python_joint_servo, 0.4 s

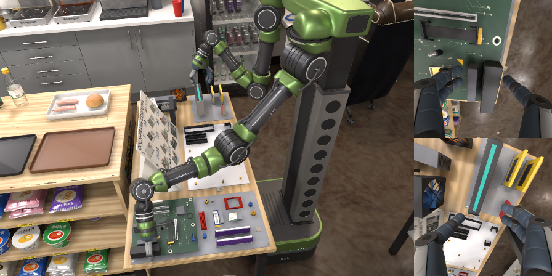R joints 27 -2 142 32 -109 148, 392 -315 195, 0 0 -100, -91 -41 0, 65, tips 0 -42 145, 12 40 146, -12 40 146. L joints 21 41 50 -38 -78 -106, 659 512 43, 0 0 -100, -1 100 0, 72, tips 0 45 145, 12 -44 147, -12 -44 147. Torso joints 618. Base. Camera 487 1142 1068, -6 -75 -65, -99 11 -4
right.servo_j([0.468, -0.033, 2.479, 0.557, -1.903, 2.587])
right.gripper.move(0.065)
right.move_thumb(0.000, -0.042, 0.145)
right.move_index(0.012, 0.040, 0.146)
right.move_middle(-0.012, 0.040, 0.146)
left.servo_j([0.366, 0.715, 0.877, -0.659, -1.359, -1.858])
left.gripper.move(0.072)
left.move_thumb(0.000, 0.045, 0.145)
left.move_index(0.012, -0.044, 0.147)
left.move_middle(-0.012, -0.044, 0.147)
torso.move(0.618)
base.move(0.000, 0.000, 0.000)

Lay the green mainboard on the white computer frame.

right.move_index(0.012, 0.041, 0.147)
right.move_middle(-0.012, 0.041, 0.147)
left.servo_j([0.366, 0.716, 0.861, -0.661, -1.346, -1.847])
left.gripper.move(0.068)
left.move_thumb(0.000, 0.040, 0.145)
left.move_index(0.012, -0.040, 0.147)
left.move_middle(-0.012, -0.040, 0.147)
